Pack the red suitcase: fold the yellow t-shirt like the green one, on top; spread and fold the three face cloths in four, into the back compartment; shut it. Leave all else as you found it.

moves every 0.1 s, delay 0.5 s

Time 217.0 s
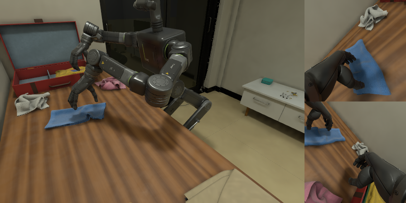C530 R398579487500600500436500424044t515517625i521576625m504577625r487577621l472579609e400550581 L422599420507600503592492539081t515501625i521406626m504406625r487405622l472404607e506568387

L501499500
hold
hold
L501499499
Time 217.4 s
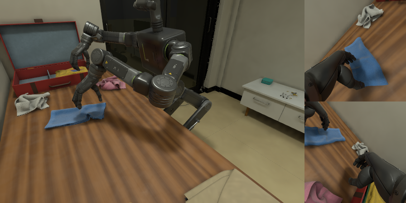C530 R398579487500600500436500424044t515517625i521576625m504577625r487577621l472579609e400550581 L426599420509600503593490536081t515501625i521406626m504406625r487405622l472404607e510568386

L502499499
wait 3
L504499502501501500500
L507499503501503499500
L511499505501505498500
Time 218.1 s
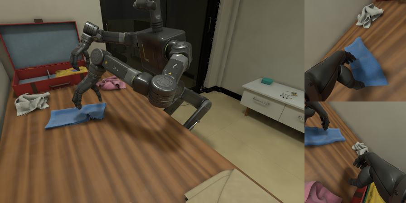C530 R398579487500600500436500424044t515517625i521576625m504577625r487577621l472579609e400550581 L426599420509599503593490536081t515501625i521406626m504406625r487405622l472404607e510568386

L513500506500506497500
L515502507501507496500e506496497
L515503507501508495500
L514504506501509495500
L512507507501510494500
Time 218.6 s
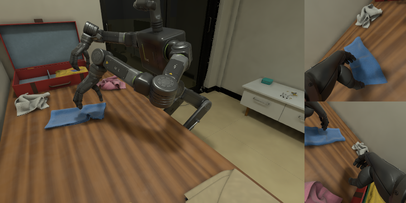C530 R398579487500600500436500424044t515517625i521576625m504577625r487577621l472579609e400550581 L427599421510599504593489534081t515501625i521406626m504406625r487405622l472404607e511568386

L509511505502510494500
L506513503502509495500
L503515501501505497500
L501515500500502499500
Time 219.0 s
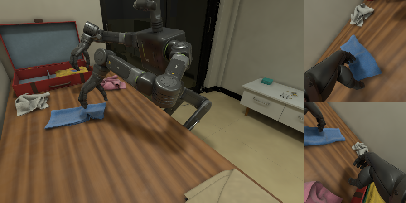C530 R398579487500600500436500424044t515517625i521576625m504577625r487577621l472579609e400550581 L433600423515599504595484526081t515501625i521406626m504406625r487405622l472404607e513567385

L501512500
L501508501
L501504502500497500500
L501501504500494500500
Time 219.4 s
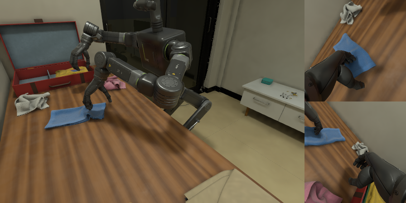C530 R398579487500600500435500424044t515517625i521576625m504577625r487577621l472579609e400550581 L437604425523597503596477512081t515501625i521406626m504406625r487405622l472404607e514568384

L502500507500491500500
L503501509500489499500
L503501510500488499500
L503500510500488499500
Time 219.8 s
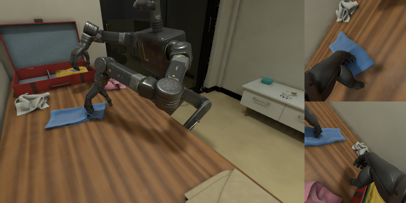C530 R398579487500600500436500424044t515517625i521576625m504577625r487577621l472579609e400550581 L437609425524597503596476511081t515501625i521406626m504406625r487405622l472404607e515571385

L503500510500488500500i500500499
L504500509501488500500
L504501509501487499500
L503500509500487499500
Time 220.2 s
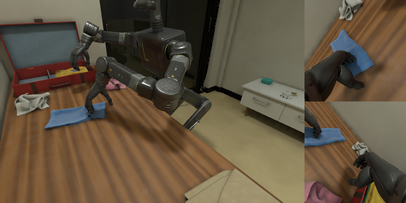C530 R398579487500600500436500424044t515517625i521576625m504577625r487577621l472579609e400550581 L437609426523597505595476519081t515501625i521406626m504406625r487405622l472404607e513571385

L503500510500487499500
L503500510500488500500
L503500508500490500500i500500501
L503500506500493499500
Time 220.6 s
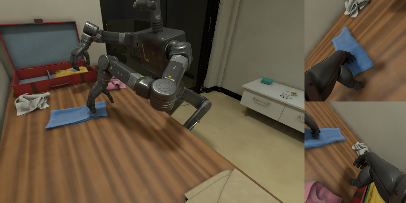C530 R398579487500600500436500424044t515517625i521576625m504577625r487577621l472579609e400550581 L438609430522597509590476536081t515501625i521406625m504405625r487405622l472404607e510572387

L502500503
Li501501500
hold
L501500501501500500500
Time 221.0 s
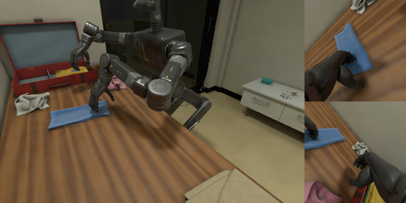C530 R398579487500600500436500424044t515517625i521576625m504577625r487577621l472579609e400550581 L438609434520597513582476551081t515501625i521406625m504405625r487405622l472404607e507573388

Lm500502500
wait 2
B499500500
B497500500
Li499500500 B495500500
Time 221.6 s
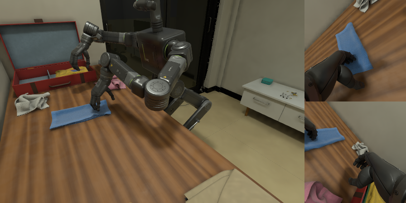C530 R398579487500600500436500424044t515517625i521576625m504577625r487577621l472579609e400550581 L438609435520597514579476556081t515501625i521406625m504405625r487405622l472404607e505573389

B494500500
B493500500
B492500500
B491500500
Li501500500 B490500500
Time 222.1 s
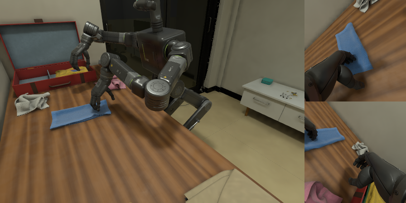C530 R398579487500600500436500424044t515517625i521576625m504577625r487577621l472579609e401550582 L439610436519597514579476556081t515501625i521406625m504406625r487405622l472404607e505574389

B489500500
B489500500
B489500500
B489500500
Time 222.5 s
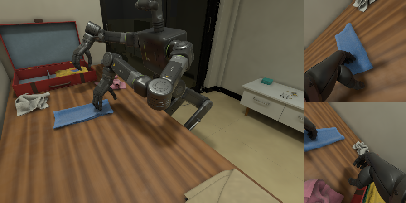C530 R401579489500600500435500424044t515517625i521576625m504577625r487577621l472579609e403550583 L441609437519597514579476556081t515501625i520406625m504406625r487405622l472404607e508574391

Li500500501 B489500500
B490500500
B491500500
B492500500
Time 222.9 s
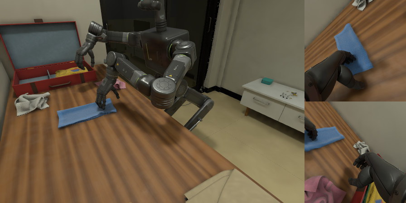C530 R405579491500600500435500424044t515517625i521576625m504577625r487577621l472579609e407550586 L445609440519597514579476556081t515501625i521406625m504406625r487405622l472404607e512574393

Li500501500 B493500500
B494500500
B496500500
B497500500
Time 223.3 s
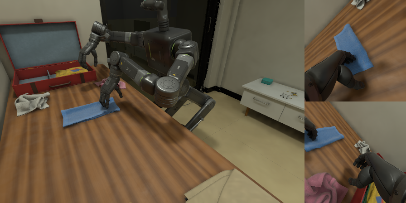C530 R408579493500600500436500424044t515517625i521576625m504577625r487577621l472579609e410550588 L448609442519597514579476556081t515501625i521405626m504406625r487405622l472404607e515574396

Li500501499
B494500501
Lm501501501 B484500501
Li499501500 B469500500
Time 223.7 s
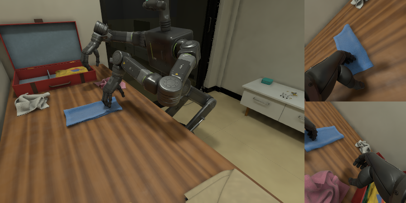C530 R411579495500600500436500424044t515517625i521576625m504577625r487577621l472579609e413550589 L451609444519597514579476556081t515501625i521405626m504406625r487405622l472404607e518574397

B455500500
B444500500
R503498501500500500500 Lm500501500 B438500501
Lm499501500 B437500500
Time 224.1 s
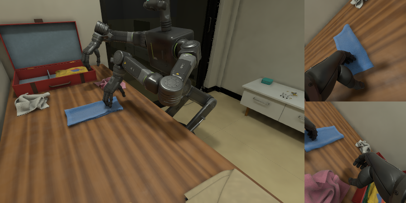C530 R412579495500600500436500424044t515517625i521576625m504577625r487577621l472579609e414550590 L452610444519597514579476556081t515501625i521406625m504406625r487405622l472404607e519574398

B439499500
B444499500
B454500501
Li501500501 B466500501
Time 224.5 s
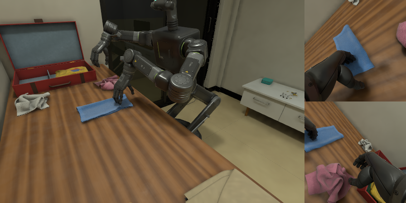C530 R426579504500600500436500423044t515517625i521576625m504577625r487577621l472579609e428550599 L466609453519597514579476556080t515501625i521406625m505406626r487405622l472404607e533573407

B482500500
hold
hold
hold
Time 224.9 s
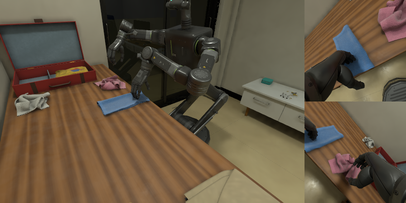C530 R447579518500600500436500423044t515517625i521576625m504577625r487577621l472579609e449550613 L487609467519597514579476556080t515501625i520406625m504406626r487405622l472404607e554574421

Li500498499m500498500
Li500496499
Lm500497500
Li500497499m500498499
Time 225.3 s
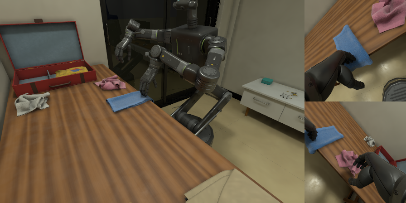C530 R456579523500600500436499423044t515517625i521576625m504577625r487577621l472579609e457550618 L496609472519597514579476556080t515501625i521407626m504406626r487405622l472404607e562574426

hold
Lm500498500
hold
hold
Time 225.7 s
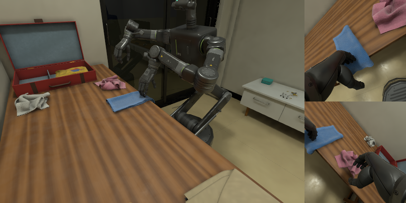C530 R455579523500600500436500423044t515517625i521576625m504577625r487577621l472579609e456550617 L495609472519597514579476556079t515501625i521407626m504407625r487405622l472404607e562574426

L501499500
Lm500498500
Li500499500
hold
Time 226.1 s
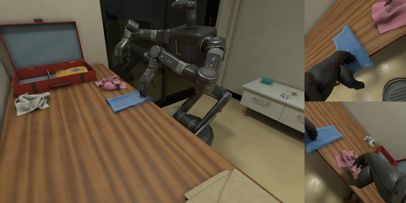C530 R455579523500600500436500423044t515517625i521576625m504577625r487577621l472579609e456550617 L495610472520597514579476556080t515501625i521406625m504406625r487405622l472404607e562574426

Li500499501
hold
hold
L501494500m500499501
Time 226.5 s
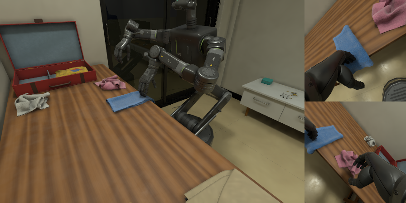C530 R455579523500600500436500423044t515517625i521576625m504577625r487577621l472579609e456550617 L495609472520597514579476556081t515501625i521405625m504406625r487405622l472404607e562574426

L501489500
L502489501497501504500
L503494502493502510500i500501500m500501500
L505499502491502513500
L505501502491502514500
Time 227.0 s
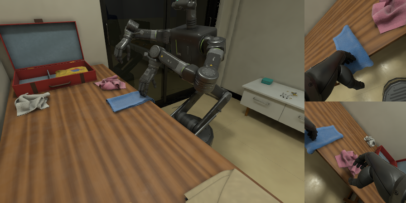C530 R455579523500600500436500423044t515517625i521576625m504577625r487577621l472579609e456550617 L495609472520597514579476556081t515501625i521405626m504405625r487405622l472404607e562574426

L505502502490502514500
L506504503490502514500
L507505503490502514500
L507505503491502514500
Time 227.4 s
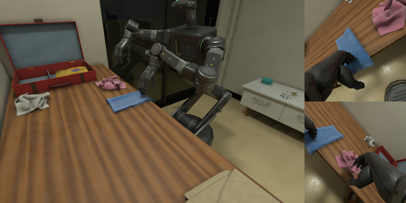C530 R455579523500600500436500423044t515517625i521576625m504577625r487577621l472579609e456550617 L495606472514598510581483556082t515501625i521405626m504404626r487405622l472404607e562572425

L506505503491502514500e508507499
L506506502490502514500
L505506502490502514500
L505506502490502514500
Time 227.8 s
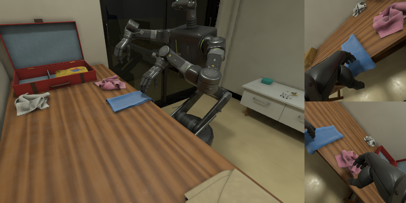C530 R455579523500600500436500423044t515517625i521576625m504577625r487577621l472579609e456550617 L496607472495600497583506555081t515501625i521406626m504405626r487405622l472404607e565575424

L504506502490502514500
L503506502490502514500
L502507501491501514500
L502508501491500514500e504513504
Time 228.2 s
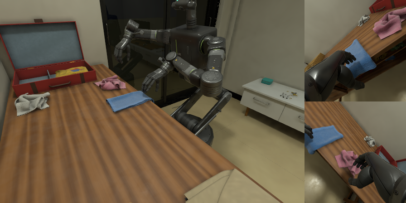C530 R455579523500600500436500423044t515517625i521576625m504577625r487577621l472579609e456550617 L497609473478597486582526551081t515501625i521406626m504405626r487405622l472404607e569578424

L502508501491500515500e503512505
L501508501491500515500e502512506
L501509500490500515500
L500508499490500515500e506517507
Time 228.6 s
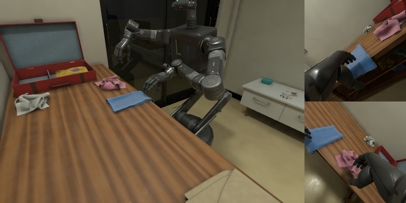C530 R455579523500600500436500423044t515517625i521576625m504577625r487577621l472579609e456550617 L498612473458587473575550543081t515501625i521406626m504405626r487405622l472404607e572584425

L499507499491500515500e510520508
L498505499491500514500e508518508
L493503495491500513500e502510506
L486502491492500512500e496502503
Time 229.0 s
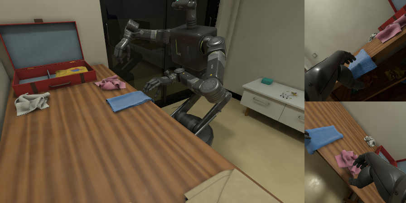C530 R455579523500600500436500423044t515517625i521576625m504577625r487577621l472579609e456550617 L498615473442573463564568535081t515501625i521406626m504405626r487405622l472404607e573589427

L483501489495500509500e494499501
L486500490497500506500
L492499494
L497498498499500501500
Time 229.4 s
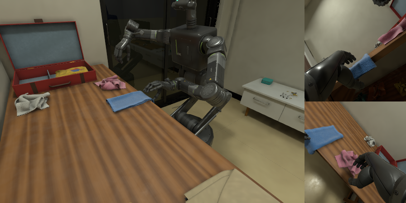C530 R455579523500600500436500423044t515517625i521576625m504577625r487577621l472579609e456550617 L497617472430555455549584526081t515501625i521406626m504405626r487405622l472404607e576596430

hold
hold
hold
L498499498
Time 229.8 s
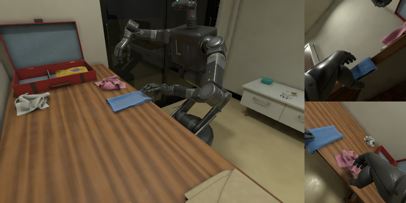C530 R455579523500600500436500423044t515517625i521576625m504577625r487577621l472579609e456550617 L491618469424542451538591518081t515501625i521406626m504405626r487405622l472404607e575596431

L495498496
L494496495
L495494497
L499494499
L503494501
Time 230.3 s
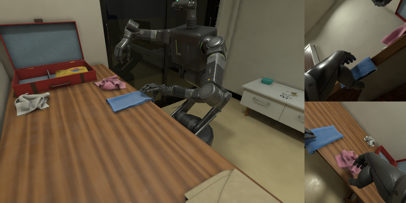C530 R455579523500600500436500423044t515517625i521576625m504577625r487577621l472579609e456550617 L490618468423541451537591518081t515501625i521406626m504405626r487405622l472404607e574596431

L506494503
L508493505
L510491506
L510489506e500497498
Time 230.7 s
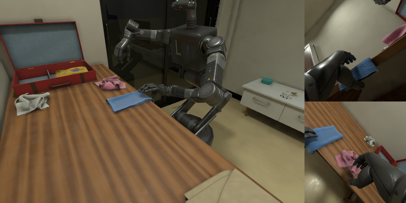C530 R455579523500600500436500423044t515517625i521576625m504577625r487577621l472579609e456550617 L488617466423541451537591518081t515501625i521406626m504405626r487405622l472404607e574595431

L508486505
L506484503
L503484501
L500486500
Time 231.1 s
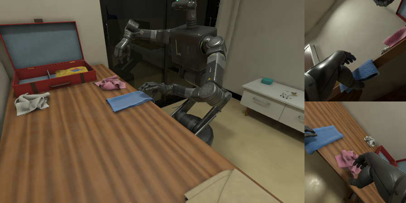C530 R455579523500600500436500423044t515517625i521576625m504577625r487577621l472579609e456550617 L489615467423541451537591518081t515501625i521406626m504405626r487405622l472404607e574595430

L498489499
L498492498
hold
L500498500
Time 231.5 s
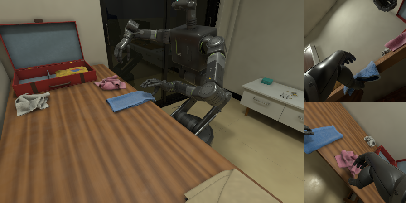C530 R455579523500600500436500423044t515517625i521576625m504577625r487577621l472579609e456550617 L492610469423541451537591518081t515501625i521406626m504405626r487405622l472404607e575594430

hold
hold
L501499500
Lt500496500i500503500m500504500r500504500l500504502
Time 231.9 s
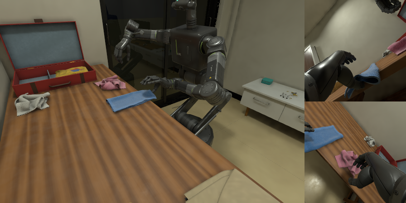C530 R455579523500600500436500423044t515517625i521576625m504577625r487577621l472579609e456550617 L492606469423541451537591518081t515501625i521406626m504405626r487405622l472404607e575592429

L502501500
L502502501t500496500m500504500r500504500
L502502501t500496500i500503500m500505500r500505500l500504501
L501501501t500496500m500505500l500507501
L502502501t500496500i500503500m500505500r500505500
L502502501t500496500i500503500m500505500r500505500l500505500
L502502501t500496500m500505500r500505500l500505500
